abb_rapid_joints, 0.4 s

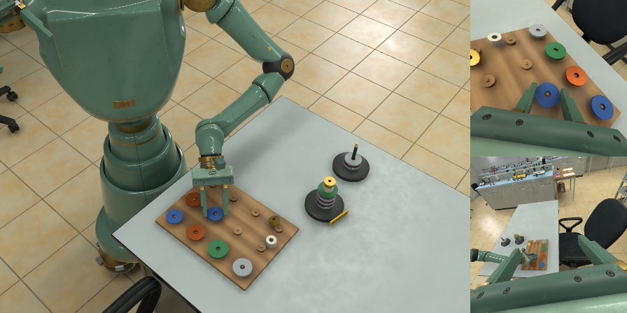R joints 94 54 -38 130 -116 91 3, 411 -130 580, 59 65 -48, 75 -66 4, 110. L joints 23 46 -62 112 8 -65 -89, 450 208 34, 73 -6 -68, -8 -100 1, 45. Torso joints 348. Base. Camera 1210 119 1106, -66 12 -74, 19 98 0
T_ROB_R: MoveAbsJ [94.2,53.8,-37.7,130.2,-116.2,91.2,3.1], vmax, fine, tool0;
T_ROB_R: g_MoveTo 110.0;
T_ROB_L: MoveAbsJ [22.9,46.3,-62.4,111.8,8.0,-65.4,-89.1], vmax, fine, tool0;
T_ROB_L: g_MoveTo 44.6;
Set_torso [348.3];
Set_base [0.0,0.0,0.0];

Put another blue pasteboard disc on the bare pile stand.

T_ROB_L: MoveAbsJ [23.4,47.9,-61.6,115.0,10.8,-67.6,-89.4], vmax, fine, tool0;
T_ROB_L: g_MoveTo 34.5;
